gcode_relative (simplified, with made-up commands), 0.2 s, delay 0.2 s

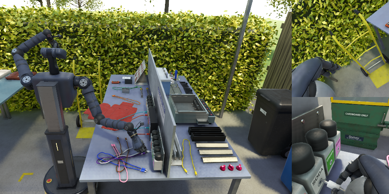R -357 -733 73, 1 -59 -81, -100 -2 0, 1, tips 18 35 124, 16 58 125, 7 45 62, -10 43 55, -22 42 50. L 530 142 589, 0 0 -100, -100 0 0, 96, tips 15 12 123, 21 -106 124, 4 -106 125, -13 -107 122, -28 -104 102. Base. Camera -1448 -628 1081, 89 -7 -45, -6 -100 4

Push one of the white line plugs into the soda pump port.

T1 G91 G1 X0.1 Y0.7 Z-0.1 A0.9 B0.1 C1.6 S0.0
